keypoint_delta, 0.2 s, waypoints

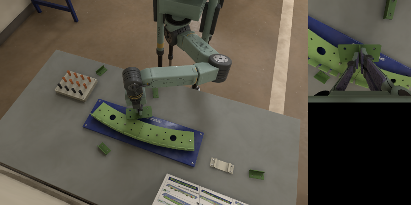R -99 883 466, 0 100 1, 99 0 11, 3. Base. Camera 1823, -3 87 50, 100 3 0

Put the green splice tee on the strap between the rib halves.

R503500459505500503496500491 B500500500
